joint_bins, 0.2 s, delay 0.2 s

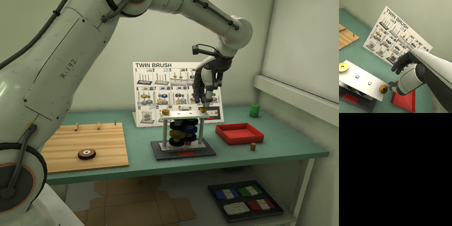R joints 1 34 73 19 68 -92, 751 113 173, 0 0 -100, 55 84 0, 40, tips 21 36 177, 34 97 178, 9 97 178, -14 56 89, -31 56 81. Torso joints 470. Base. Camera 8 -399 459, 69 63 -36, 69 -72 5

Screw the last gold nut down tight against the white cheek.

129 126 132 129 127 127 75 128 128 128 128 128 128 128 128 128 127 129 129 129 127 128 128 128 128 128
